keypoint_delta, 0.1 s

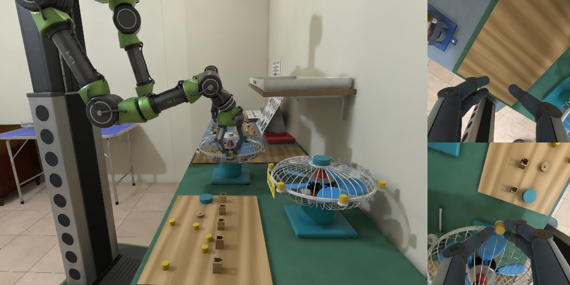R 50 252 839, -2 100 -3, -94 -3 -34, 16, tips 0 -17 146, 12 17 147, -12 15 146. L 21 223 1306, 0 100 0, 45 0 -89, 32, tips 0 25 145, 12 -24 146, -12 -24 146. Base. Camera 407, -1 25 97, 100 3 0

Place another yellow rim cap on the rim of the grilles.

R500495500505500501497499498t500500500i500500500m500500500 L500500500502500496498500504t500500500i500500500m500500500 B500500500
